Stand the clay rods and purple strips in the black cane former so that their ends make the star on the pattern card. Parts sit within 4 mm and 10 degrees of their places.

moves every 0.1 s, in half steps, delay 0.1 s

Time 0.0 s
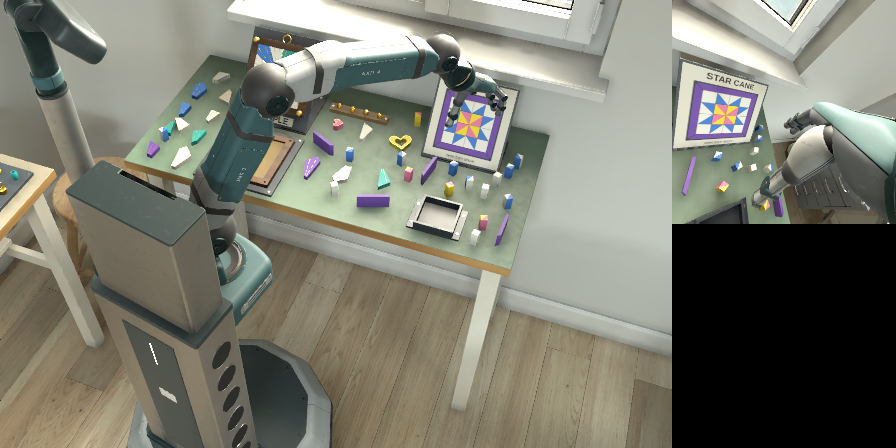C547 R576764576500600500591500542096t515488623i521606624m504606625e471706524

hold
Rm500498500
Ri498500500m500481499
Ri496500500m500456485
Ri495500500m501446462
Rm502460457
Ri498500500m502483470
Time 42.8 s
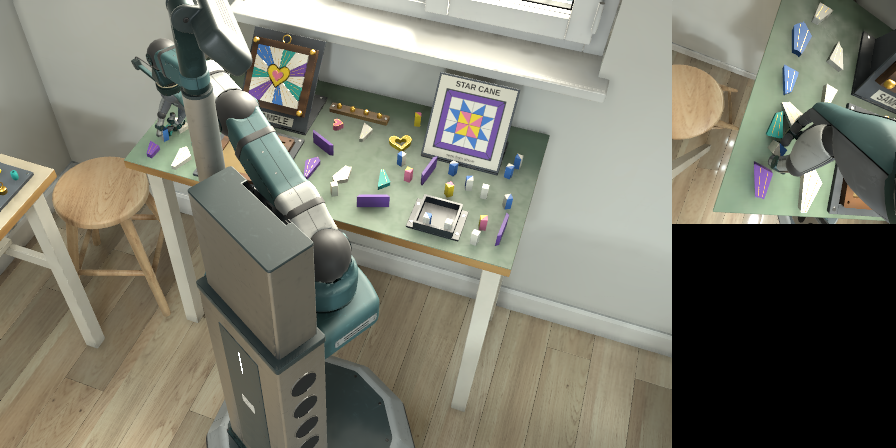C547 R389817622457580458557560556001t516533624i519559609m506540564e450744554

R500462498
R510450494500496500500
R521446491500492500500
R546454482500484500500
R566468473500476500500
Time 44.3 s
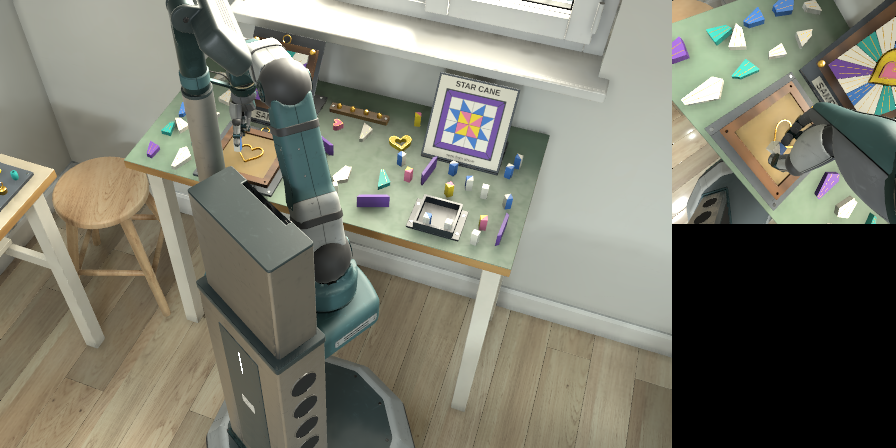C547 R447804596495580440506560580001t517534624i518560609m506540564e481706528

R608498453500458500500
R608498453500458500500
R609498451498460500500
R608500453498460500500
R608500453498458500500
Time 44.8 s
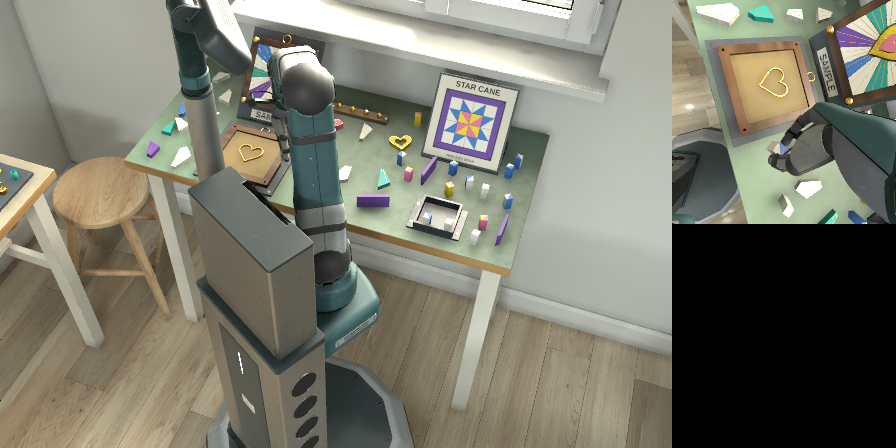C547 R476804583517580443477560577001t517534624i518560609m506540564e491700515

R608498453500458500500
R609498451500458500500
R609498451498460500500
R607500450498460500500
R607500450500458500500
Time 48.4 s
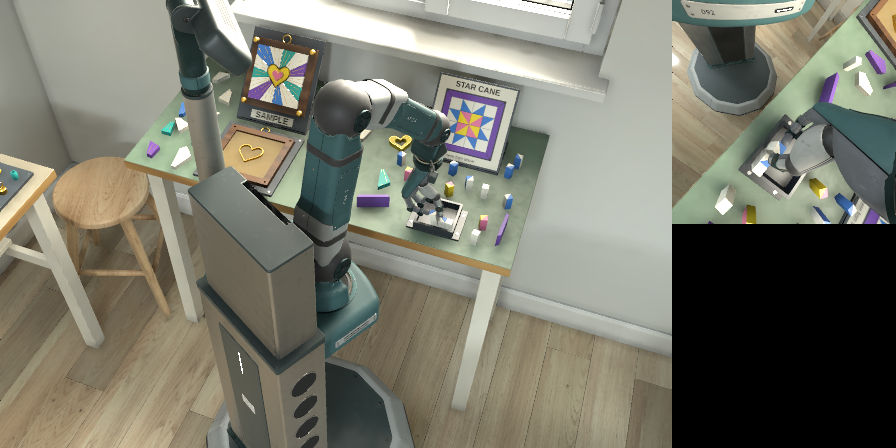C547 R557812547556580479425560527000t517535624i518559609m506540564e504698502

R480508507
R484512506
R491514504
R496512501
R500508500
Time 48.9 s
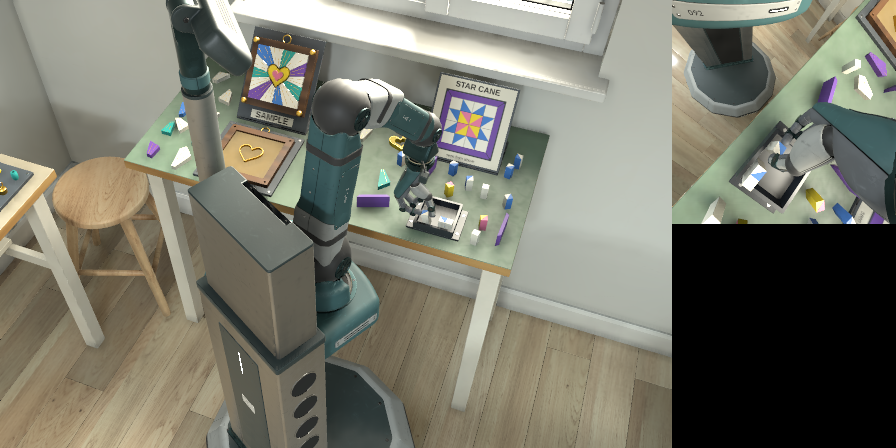C547 R553814549556580479425560527000t517535624i518559609m506540564e504698503

hold
hold
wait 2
Rt502496500i500499500
Rt504496500i500499500
Rt505496500i500501500
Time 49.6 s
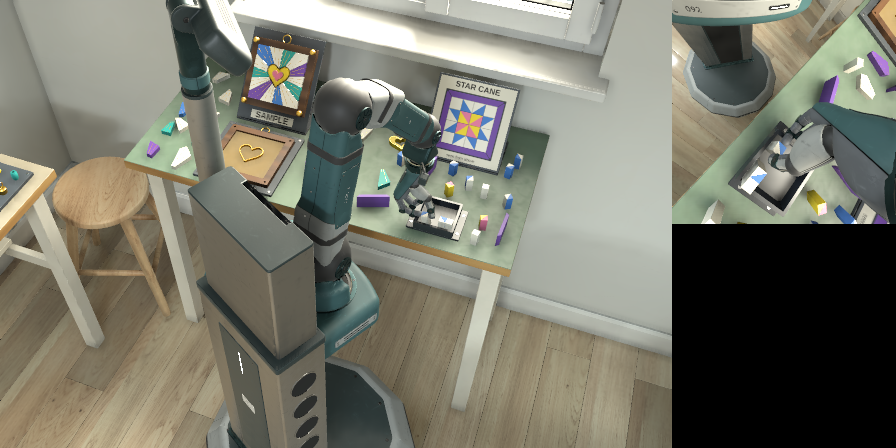C547 R553815549556580479425560527001t517534624i518559609m506540564e504698504

Rt501495500i500501500
Rt497496500
Rt495496500
Rt496496500
Rt497496500
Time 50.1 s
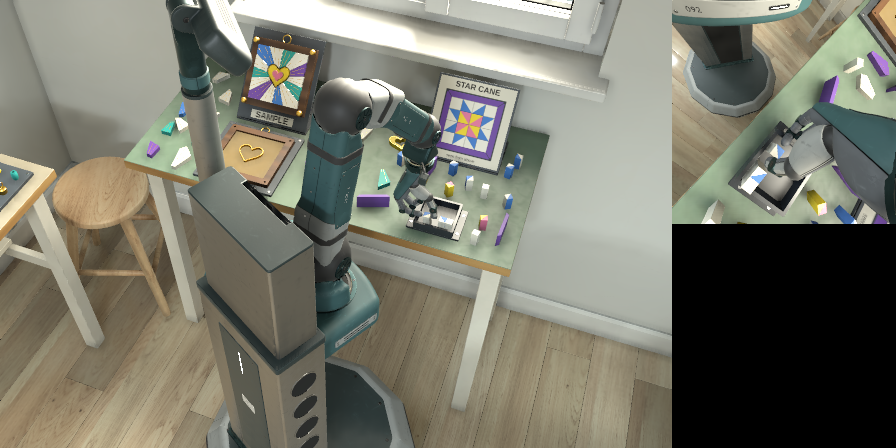C547 R553815549556580479425560527009t517526624i518560609m506540564e504698504

hold
hold
R500498500
R498492500t500499500
R498476500
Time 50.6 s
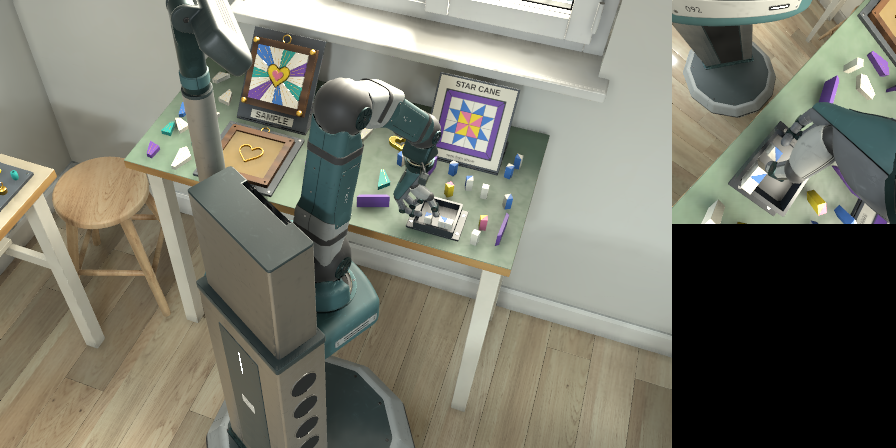C547 R553815549556580479425560527012t515523624i518560609m506540564e504698503

R498462501
R498462501
R500470500502500499500
R500484500
R500494500500500500500
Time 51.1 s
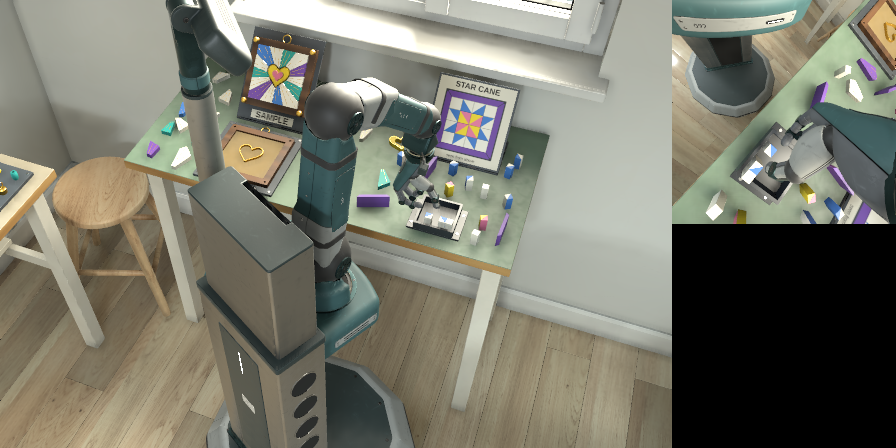C547 R552807549557580480425560528013t515522624i518560609m506540564e500697498

hold
hold
hold
R491500502500498500500t500494499i500497499m501503511
R480502507500494500500t501494493
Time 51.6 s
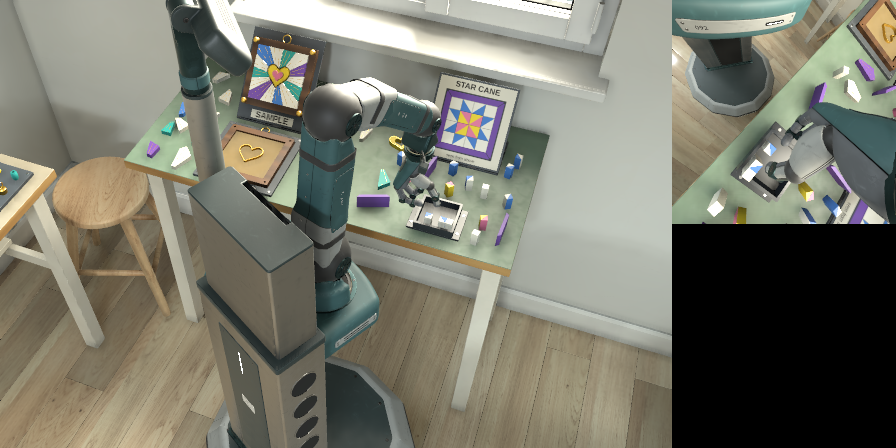C547 R552807549557580479425560528013t515522624i518560609m506540564e500697499

R463502516500490500500t501495485m500503508
R449500524500484500500t500497484
R433500531500480500500t500502489
R422502532500478500500t501513495
R420502534500476500500
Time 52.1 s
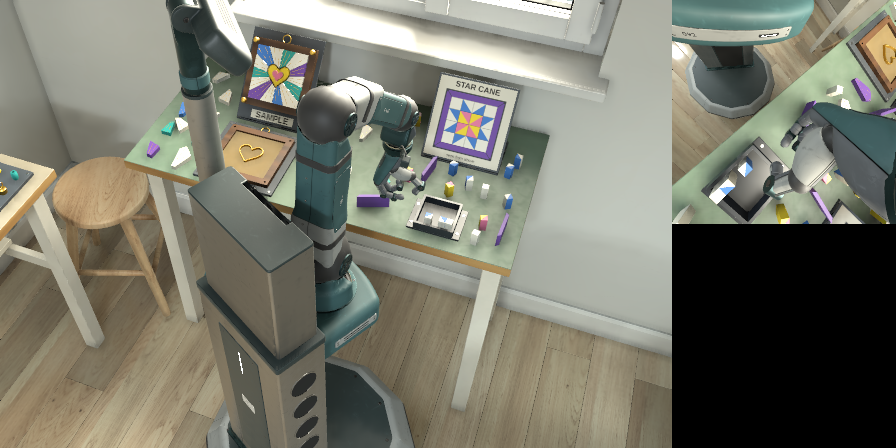C547 R539807555559580487422560518016t516519607i518557608m506543574e498697497

R420502534500476500500t501512500
R419502536500476500500t500510500
R419502536500476500500t500499499i500497498
R419502536500476500500t500502497i501493496m500500497
R419502536500476500500t500501500i500501500m500501500
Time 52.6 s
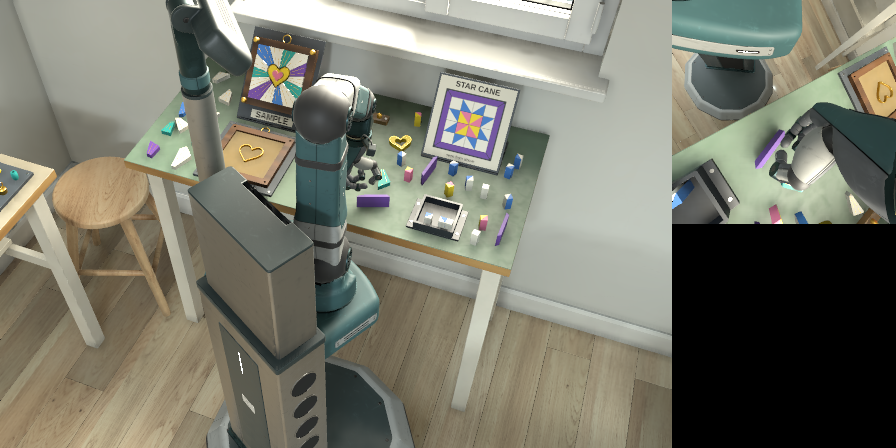C547 R518807565560580500420560501002t517533606i519556607m506543574e496697498

R422504534500476500500i499502501m500500501
R428506532500478500500t500503501i499503502
R442508525500482500500t501502499i501497499m500500499
R456510518500486500500t500502500i500501500m500501500
R474510512m500500501
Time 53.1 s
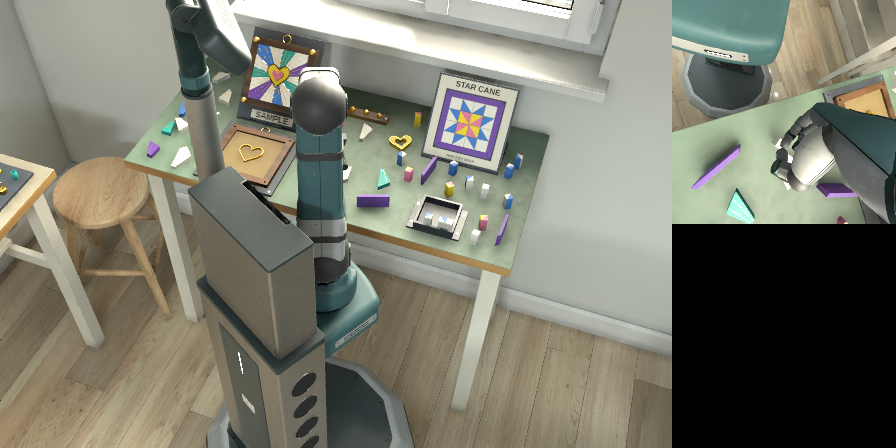C547 R500809574559580511422560485000t518537606i519555607m506544574e494698505

R490510506m500500501
R498506501
hold
hold
hold
Rt501500508m499498493
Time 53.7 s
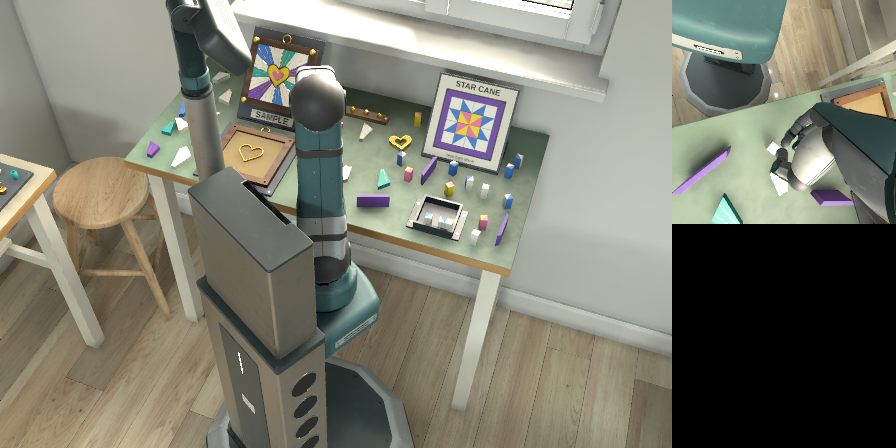C547 R498810575559580512422560484000t517537606i519557608m506544575e494698506

hold
Rt500497508m499498493
Rt498492507m500498495
Rt498492506
Rt499494505
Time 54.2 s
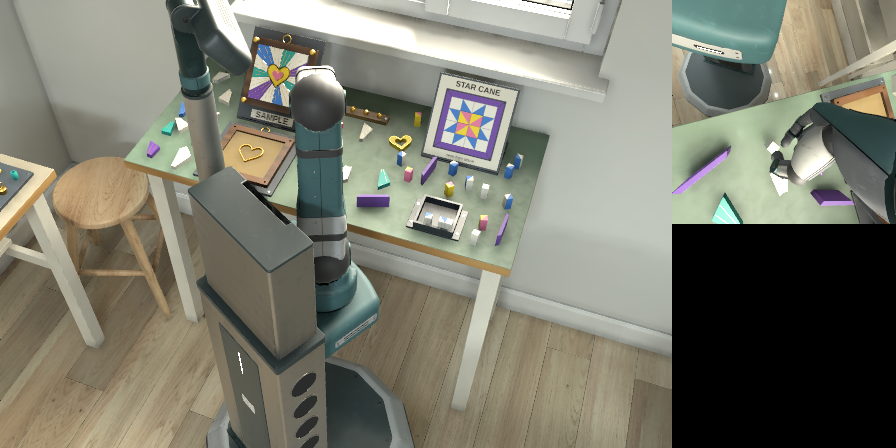C547 R498810575559580512422560484002t517532618i519557608m505541565e494698506

Rt499496503
Rt499497502
Rt500497502
Rt500498501
Rt500498501
hold
R500500500500498500500t501500500
R502508500t501500500
R502516500
R502526499t501500500
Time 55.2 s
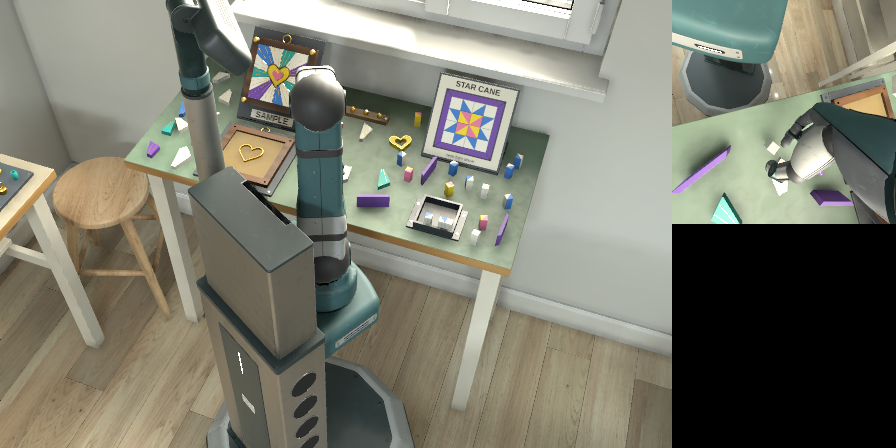C547 R498811575559580512422560483010t517524623i519557608m506540564e494698507

R502532499500498500500
R502528500
R502518500t501500500
R504510501
hold
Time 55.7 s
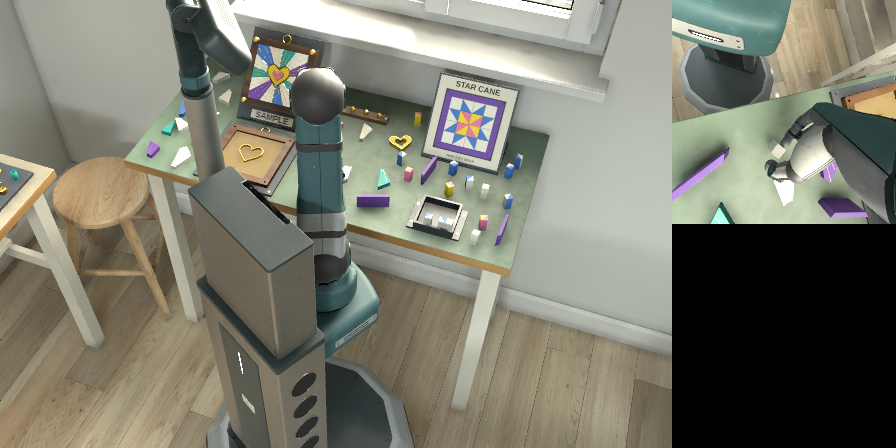C547 R499818575559580512422560483010t518524623i519557608m506540564e494699512

R502500500
hold
hold
hold
hold
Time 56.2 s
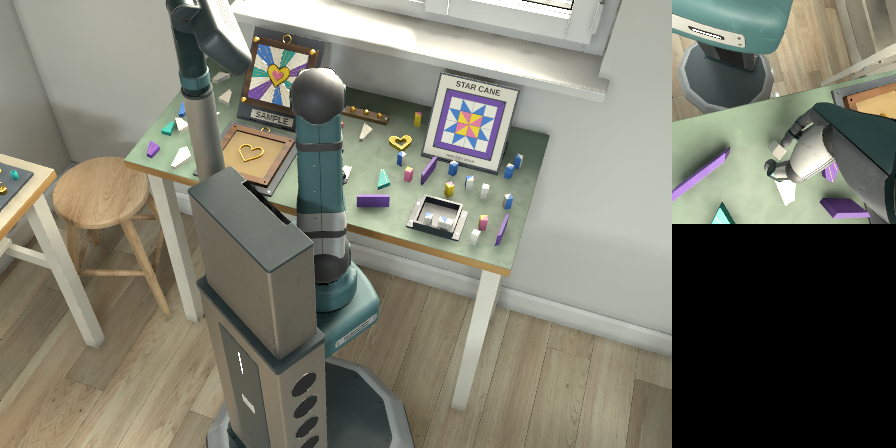C547 R499818575559580513422560483010t518524623i519557608m506540564e494699512

Rt501501500
Rt500506500
Rt500507499
Rt500507499
Rt501507499
Rt502507499
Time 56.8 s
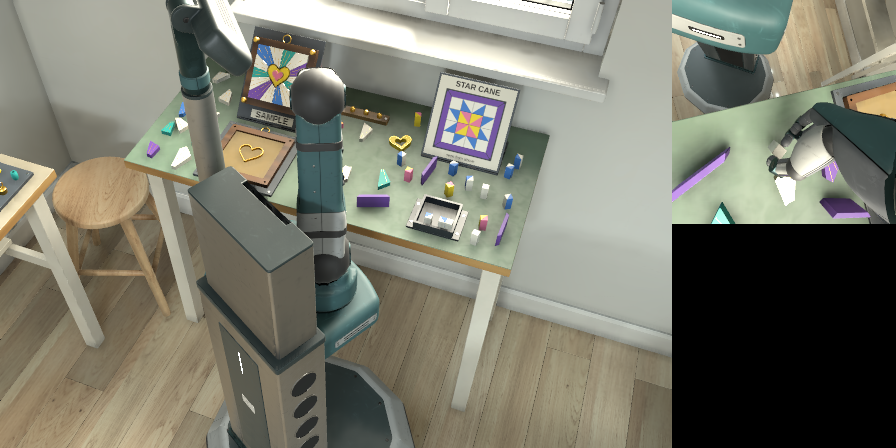C547 R499818575559580513422560483003t518531623i519557608m506540564e494699512

Rt502507499
Rt502507499i500499500
hold
hold
R500498500
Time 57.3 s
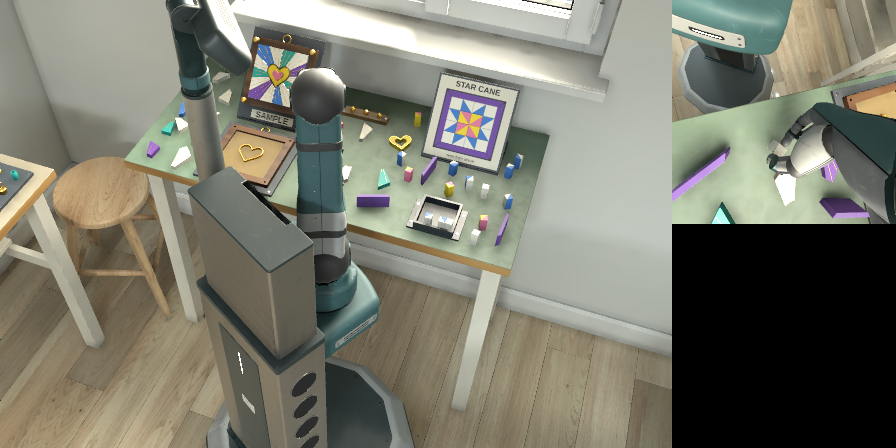C547 R499818575559580513422560483002t519533623i518558608m506540564e494699512

R500492500
R500480500
R502466500
R507452496500502500500
R516446494500506500500
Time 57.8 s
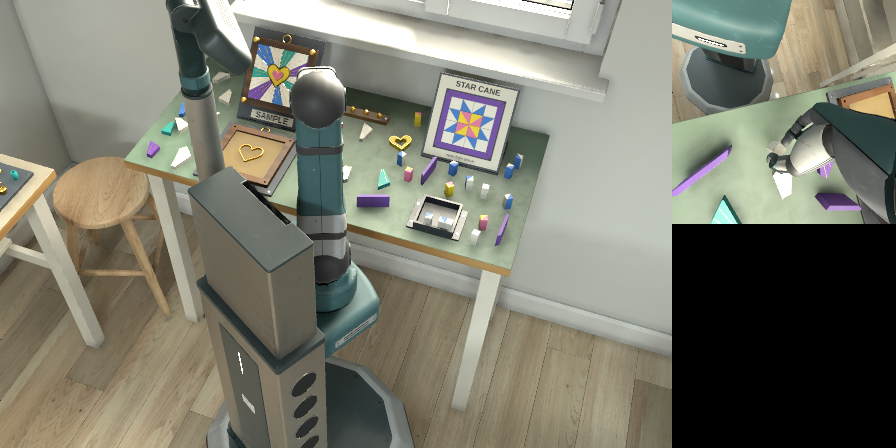C547 R500811575559580512422560483001t520534623i518559609m506540564e494698506

R537452484500512500500
R558466475500518500500
R581482464500526500500
R597494456500532500500
R607500452500534500500
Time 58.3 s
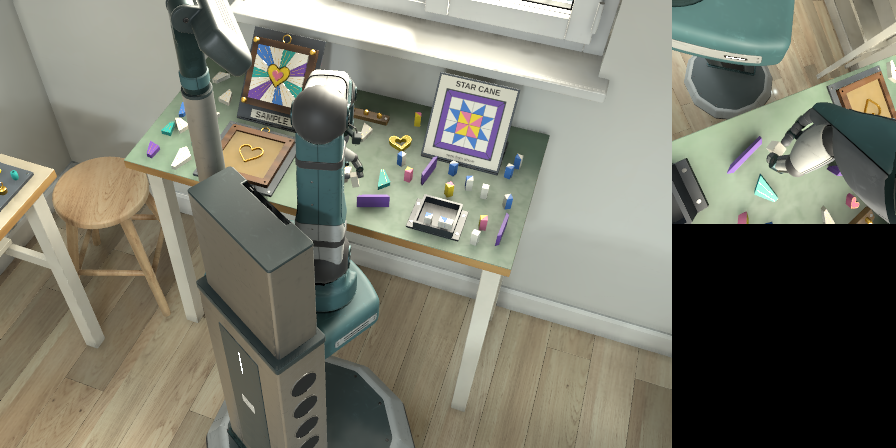C547 R516803567560580502420560498001t520534623i518559609m506540564e495697496

R607500452500534500500
R607500452500534500500
R604502454500534500500
R590504460500530500500
R572504468500524500500
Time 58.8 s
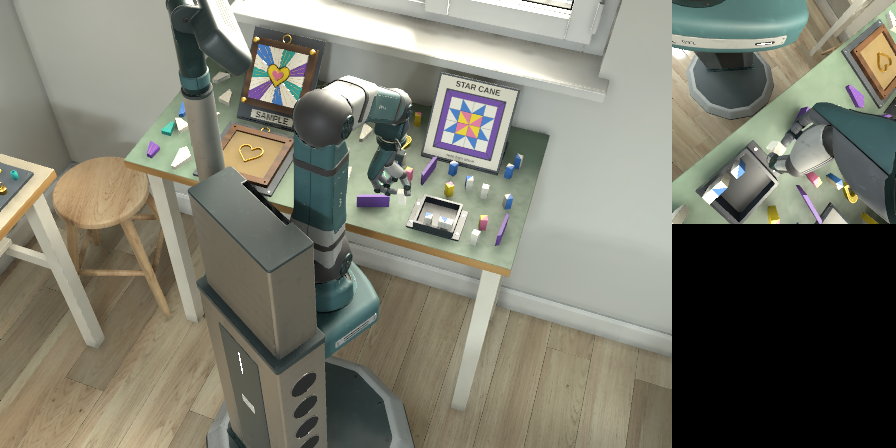C547 R541804555558580485423560519001t520534623i518559609m506540564e496697495

R548504479500516500500
R528504488500508500500
R512502495
hold
R500500500
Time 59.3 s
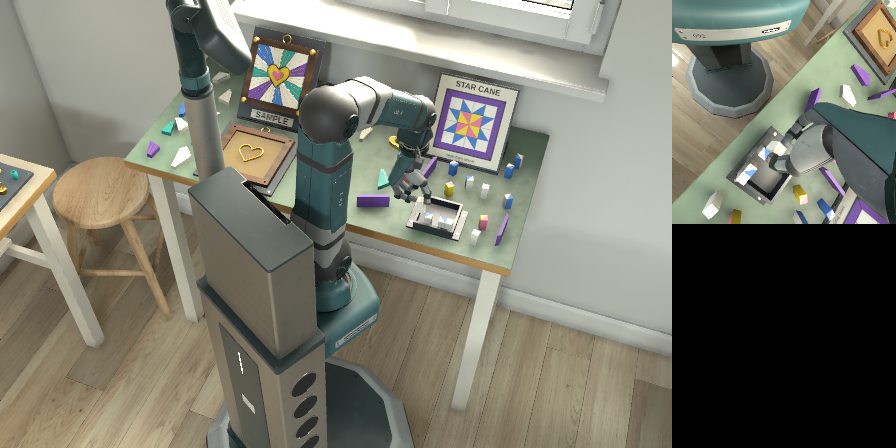C547 R549804550557580480425560527001t520534623i518559609m506540564e498697497

hold
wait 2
R498504500
R498508500502498499500
R498518500
R500524500
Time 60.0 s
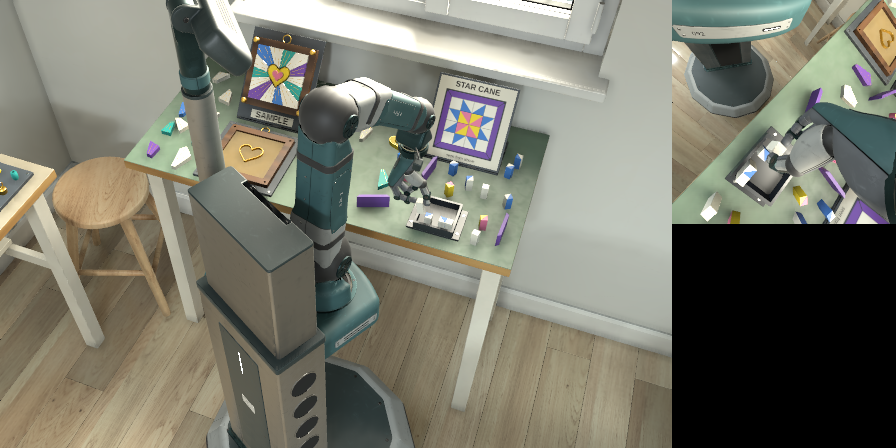C547 R549806550557580481425560527001t520534623i518559609m506540564e499697497

R504524499500498500500
R509520496
R514516493
R518512494
R516508494
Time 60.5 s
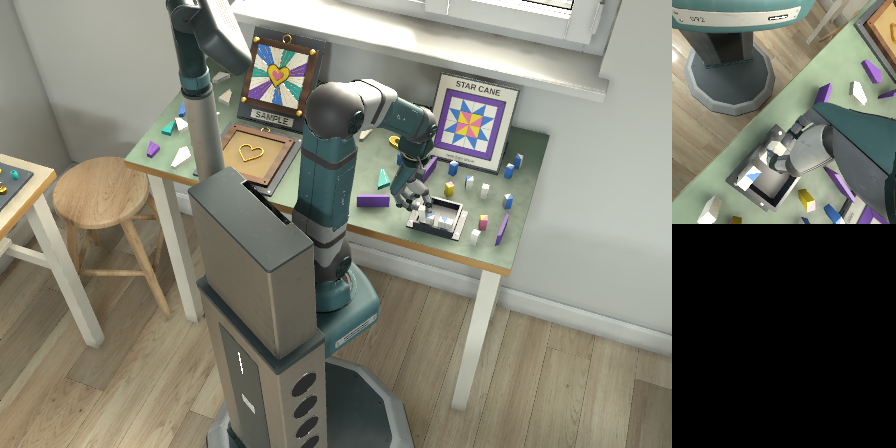C547 R551811549558580481425560526001t520534623i518559609m506540564e501697500

R514504495
R505502497
R496500501
R487500503
R482502506
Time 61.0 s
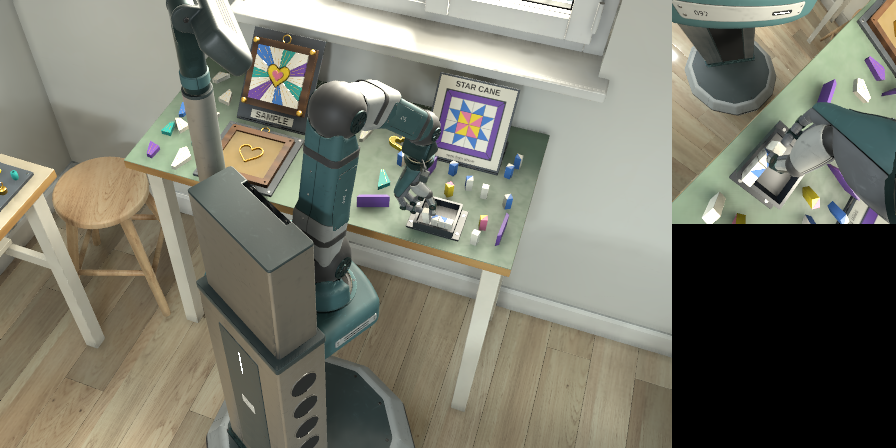C547 R553812549558580481425560526001t520534623i518559609m506540564e502697501

R486506505
R493512502
R498514501
R500512500
R500508500
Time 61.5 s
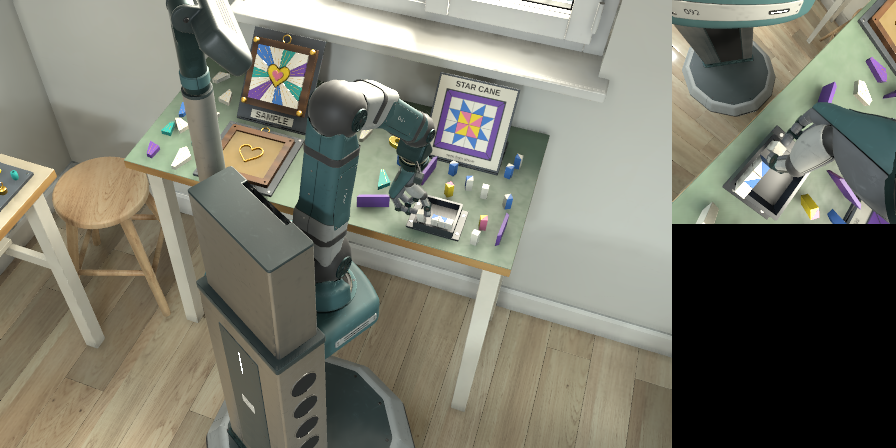C547 R550815550558580481425560526001t520534623i518559609m506540564e502698502

hold
R500502500
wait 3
Rt500497500
hold
hold
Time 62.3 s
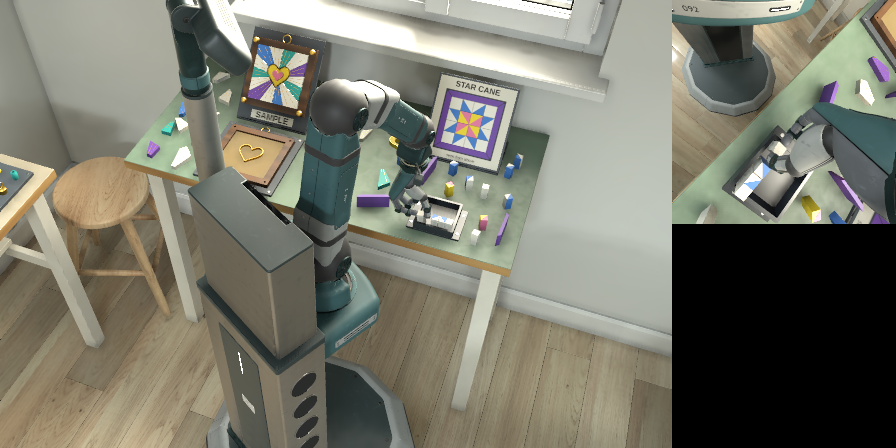C547 R550815550558580481425560526002t520532623i518558608m506540564e503698502

Rt500499500
Rt499499500
hold
Rt498500500
hold
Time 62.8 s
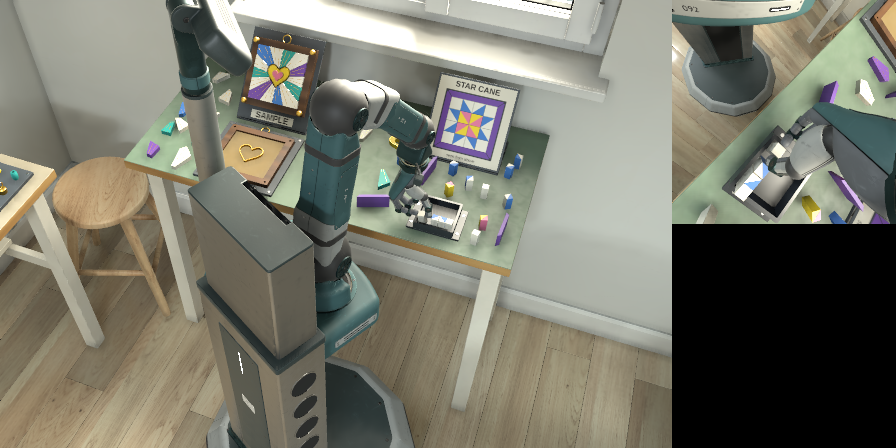C547 R550815550558580481425560526004t519530624i518557608m506540564e503698502

hold
hold
R500498500
R498494500
R498484500
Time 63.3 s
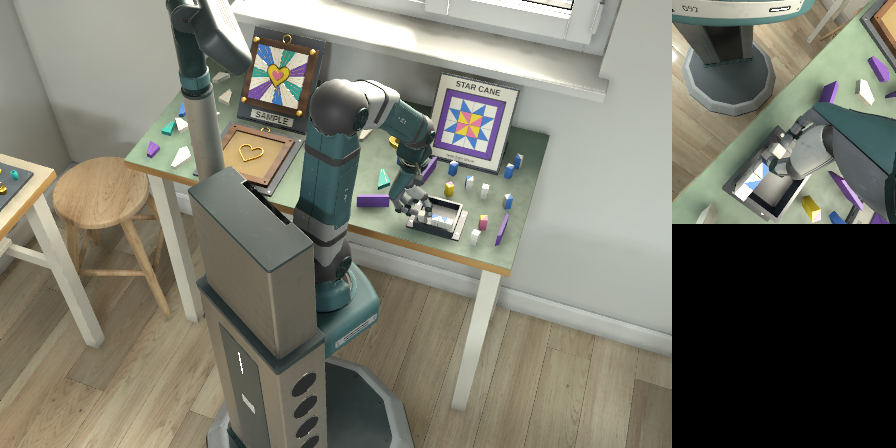C547 R550815550558580481425560526004t518530624i518557608m506540564e502698502

R500474502500502500500
R509466513500512502500
R523466524498524501500
R543474542500546502500
R561484560500566500500
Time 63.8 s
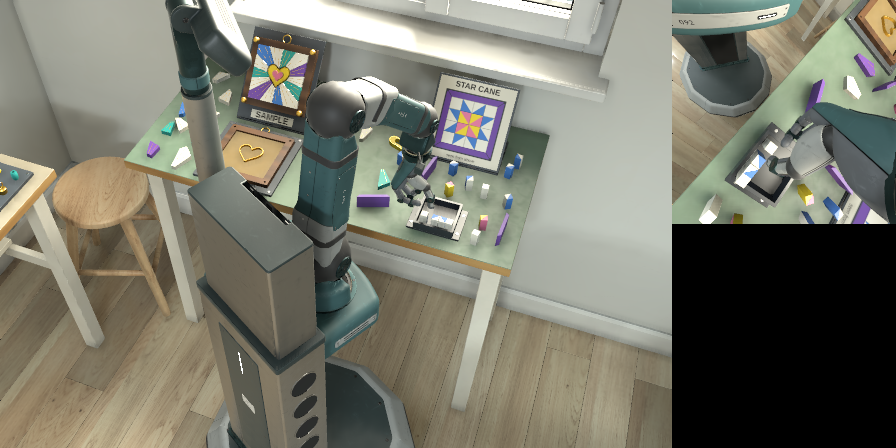C547 R553808553554580474428560535004t518530624i518557608m506540564e504698504

R576496574500582500500
R587502581500590500500
R591506582500594500500
R588508579500590498500
R573512565502576499500
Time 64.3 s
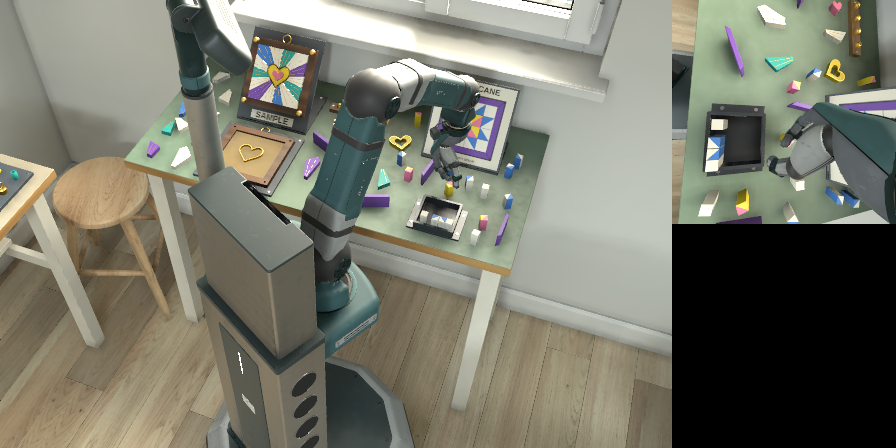C547 R573807571520579443472561574004t518530624i518557608m506540564e523708524

R556514549502558499500
R534512529502536499500
R517510514502518499500
R505506503
R502502500
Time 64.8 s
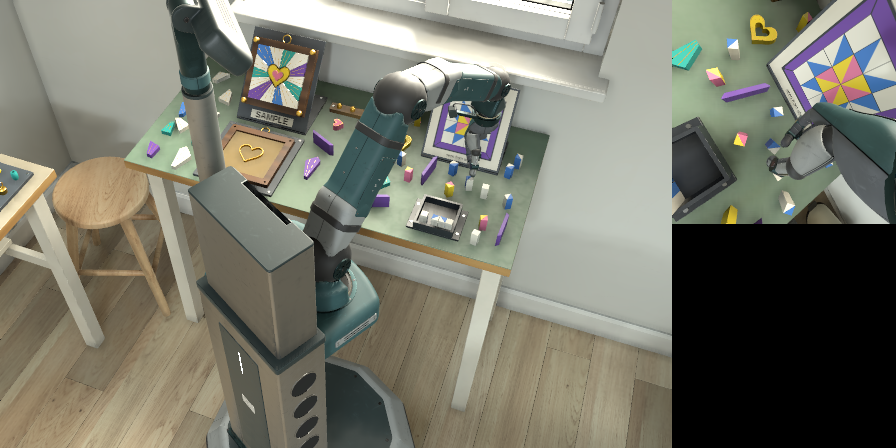C547 R583810580498580440503560580004t518530624i518557608m506540564e531715530

R500500500500500500500
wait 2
Rt500496500
Rt500497500
Rt500497500
Rt500497500
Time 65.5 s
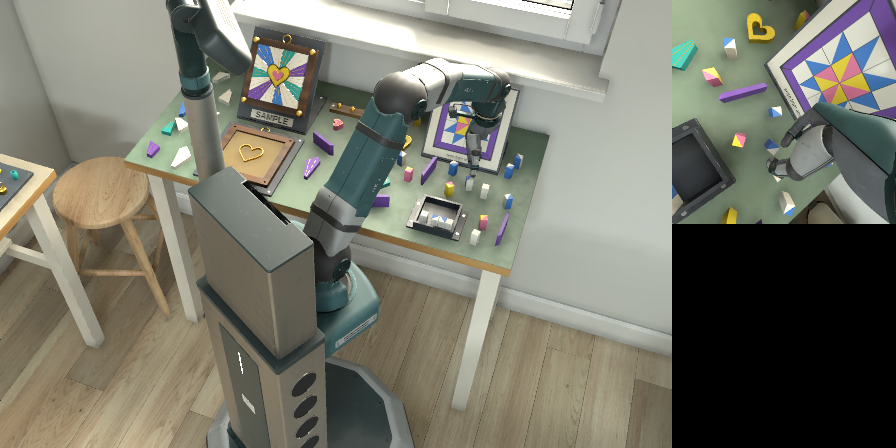C547 R583810580498580440503560580008t517526624i518557608m506540564e531715530

Rt500497500
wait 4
R500508500
R500516498500502500500
R500528498
R500532498500502500500
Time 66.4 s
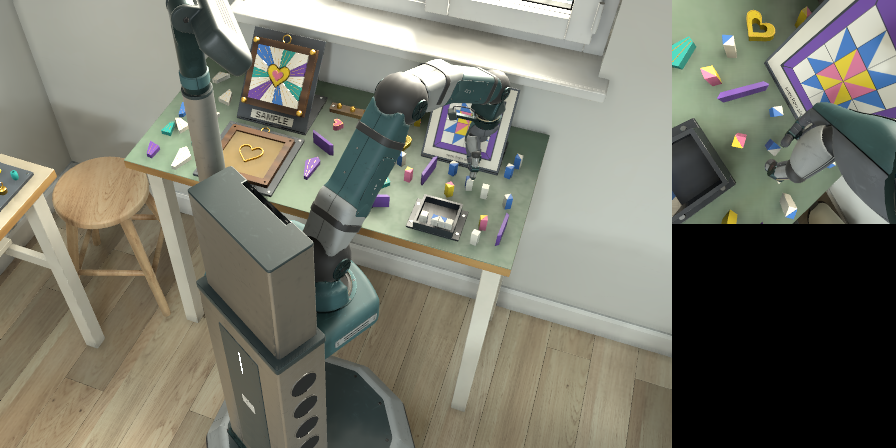C547 R583813580497580440504560580009t517524624i518557608m506540564e532715530

R501528496500502500500
R499518496
R499510496
hold
R500500498t500499500
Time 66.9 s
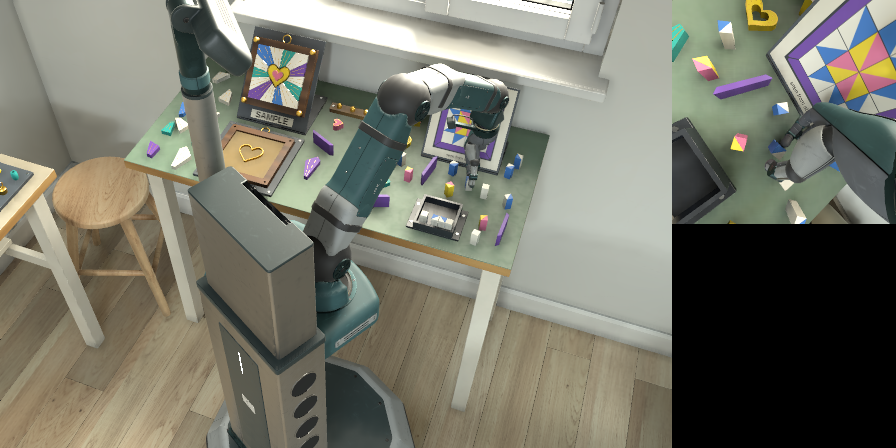C547 R583818579497580440504560580009t517524624i518557608m506540564e533716531

hold
hold
hold
Rt501503500
Rt500507500
Rt500507499
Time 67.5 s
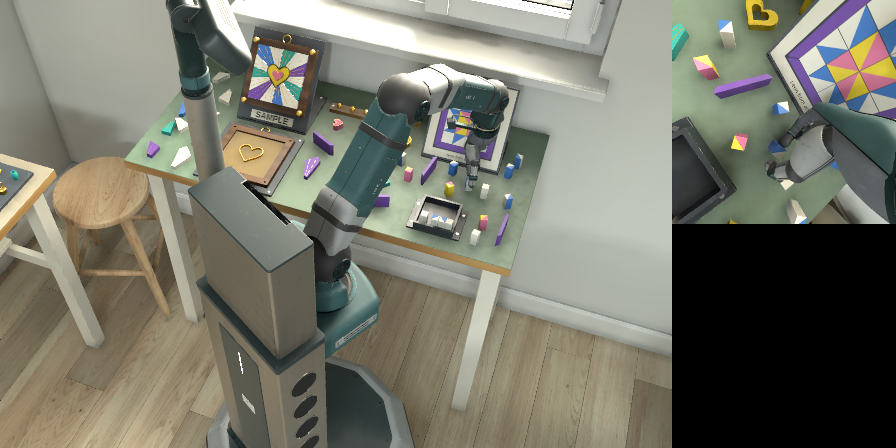C547 R583818579497580440504560580007t518526624i518557608m506540564e533716531

Rt500507499
Rt501507499
Rt502507499
Rt502507499
Rt502507499
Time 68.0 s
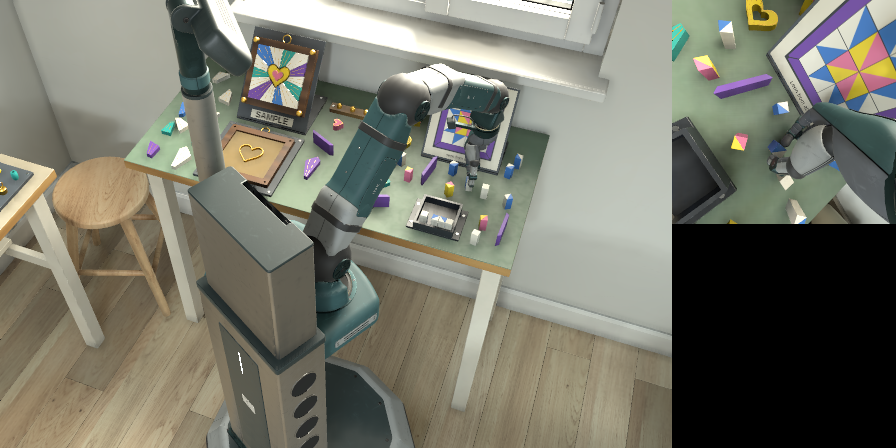C547 R583818579497580440504560580002t518532623i518558608m506540564e532716531

hold
hold
R500498500
R500492500
R500478500
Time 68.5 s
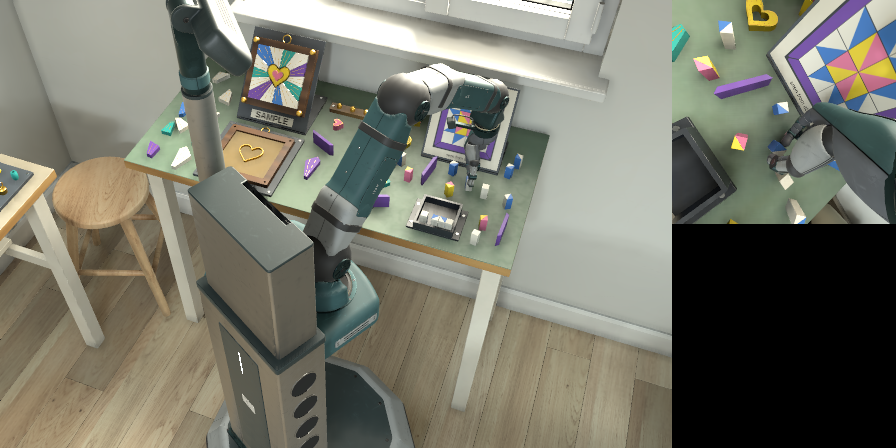C547 R583817579497580440504560580001t519533624i518559608m506540564e532716531

R500462498
R498450493500492500500
R491446485500482500500
R480454470500464500500
R470468454500444500500
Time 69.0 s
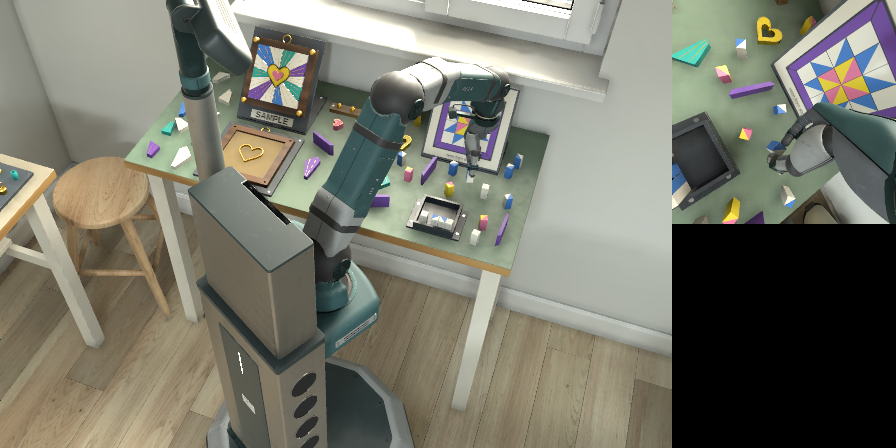C547 R582806577502580440497560580001t519534624i518559609m506540564e529712527

R462484437500424500500
R457494425500412500500
R452500418498406501500
R453502416498408501500
R460502426498420501500
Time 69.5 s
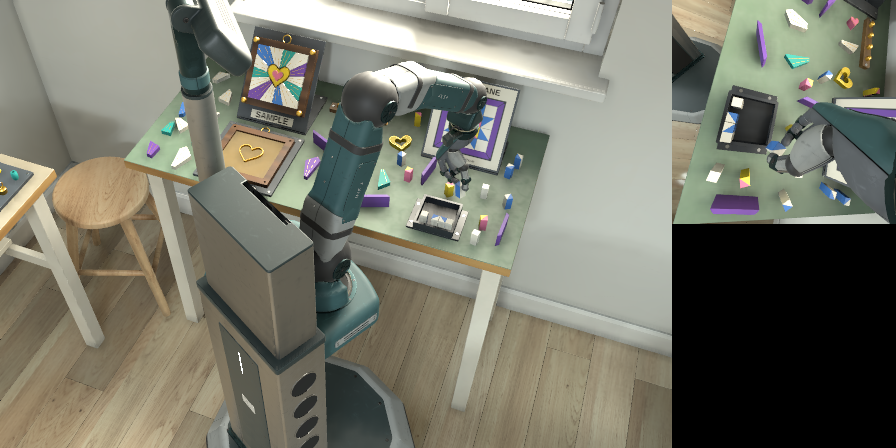C547 R571804558546580461440560553001t519534624i518559609m506540564e513701511

R469502441500434500500
R481504460500456500500
R487504476498474501500
hold
R499500498
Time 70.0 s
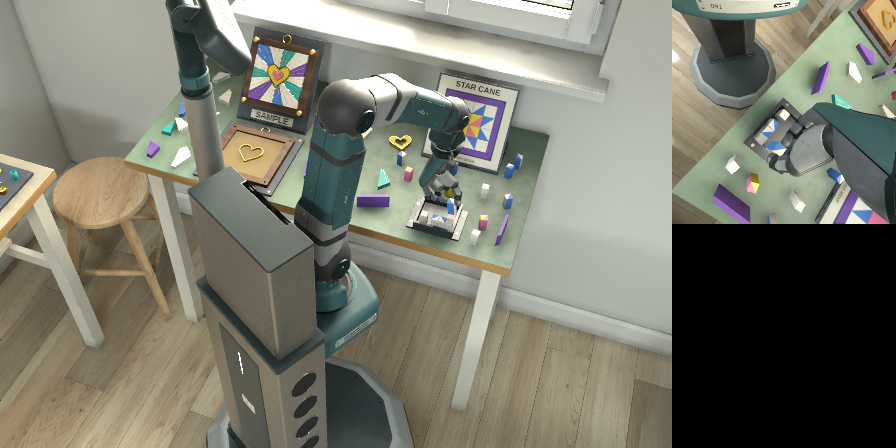C547 R566804549557580480425560527001t519534624i518559609m506540564e506698503

hold
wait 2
R496502501500500500500
R491502504
R484500506
R477500509
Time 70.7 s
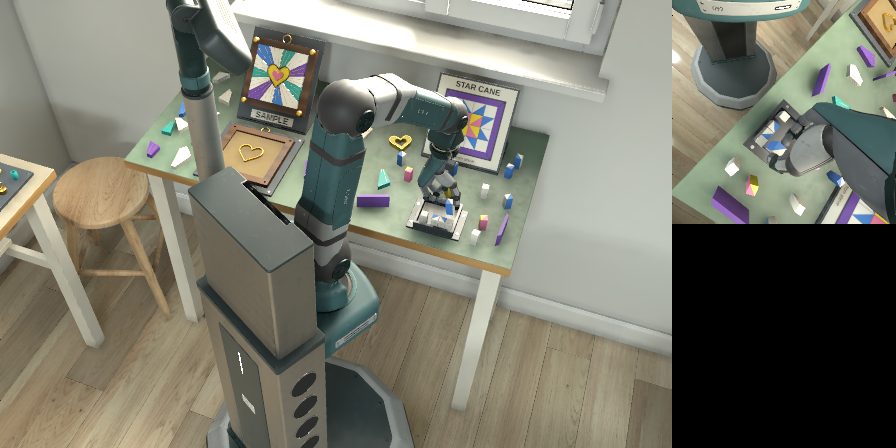C547 R565804549557580479425560527001t519534624i518559609m506540564e506698503

R475502510500498500500
R475502510
R475502510
R473502510
R475502510502498500500
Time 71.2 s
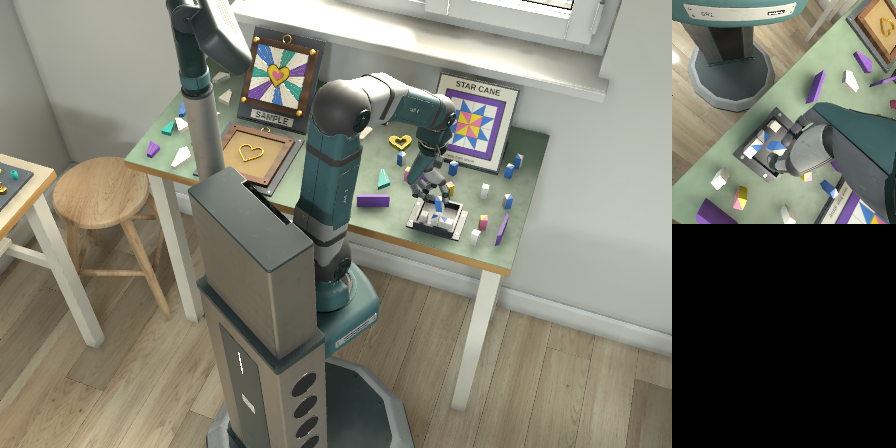C547 R558805552557580480425560527001t519534624i518559609m506540564e503698502

R475502510
R477508509
R482514506500500500500
R491524504
R496528501
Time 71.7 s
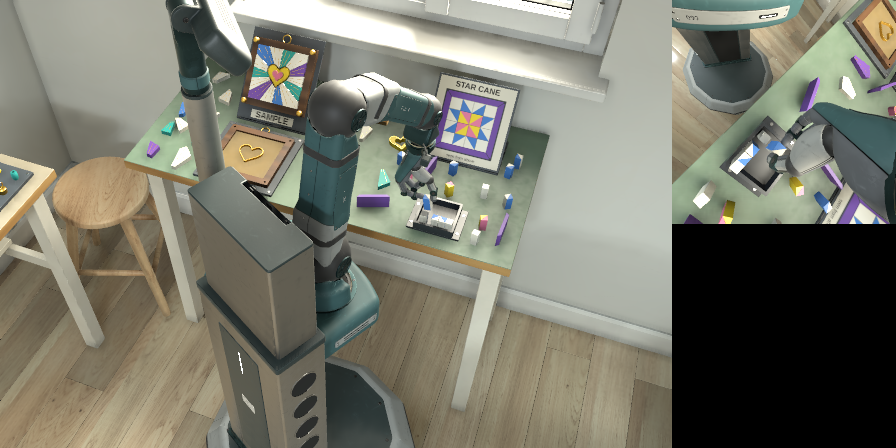C547 R553807554557580481425560526001t519534624i518559609m506540564e502698502

R499526498
R498518493
R498508491
R498502493
hold
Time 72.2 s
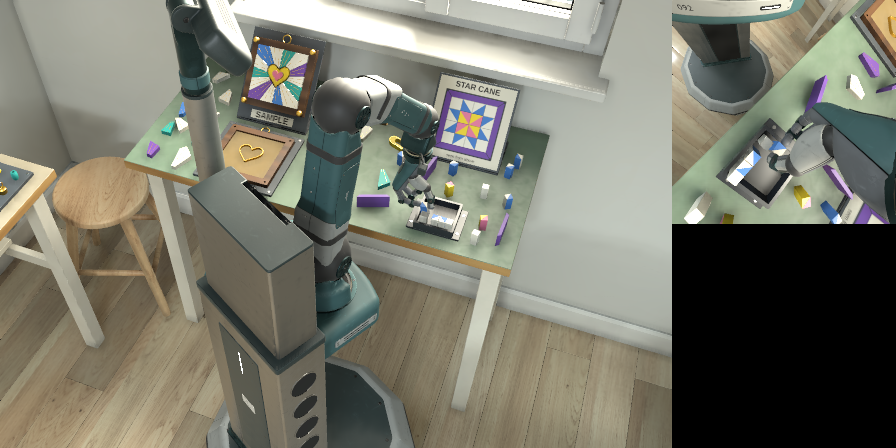C547 R552812553557580481425560526001t519534624i518559609m506540564e504698504

hold
R506500501
R512500503
R521500499
R529500493
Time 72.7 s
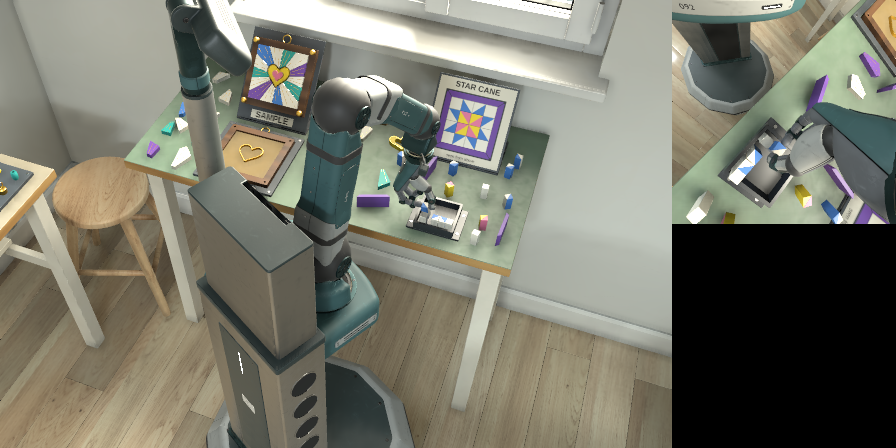C547 R554812553557580481425560526001t519534624i518559609m506540564e504698504

R534502488
R536502486
R536500488
R534500488
R527506490
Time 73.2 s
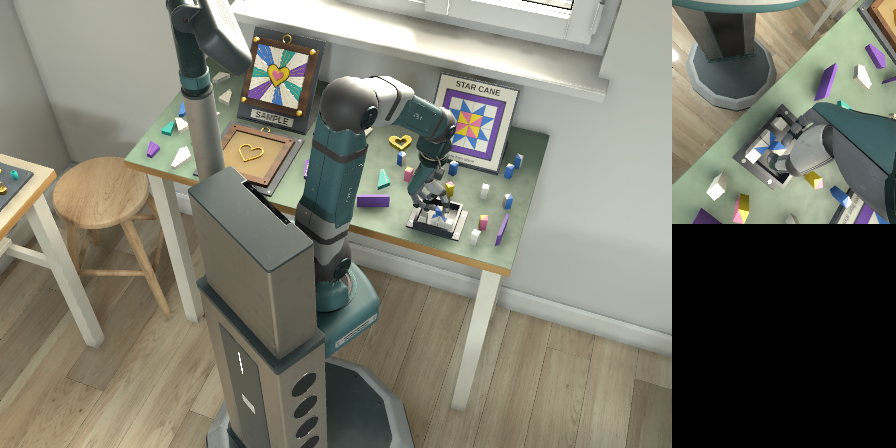C547 R562812551557580481425560526001t519534624i518559609m506540564e507699505

R520510493
R511512497
R502512499
R500508500
R500504500
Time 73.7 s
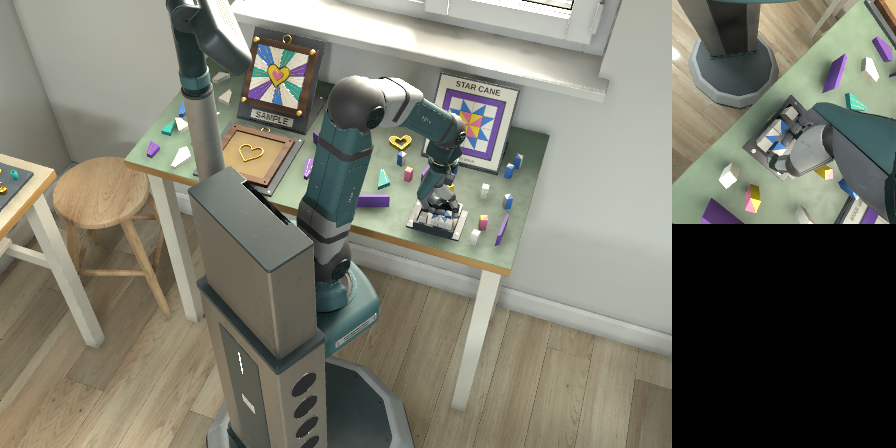C547 R566815549557580481425560526001t519534624i518559609m506540564e510699507

hold
hold
hold
Rt503494501i500499500
Rt502493502i500499500
Rt502492502i500501500
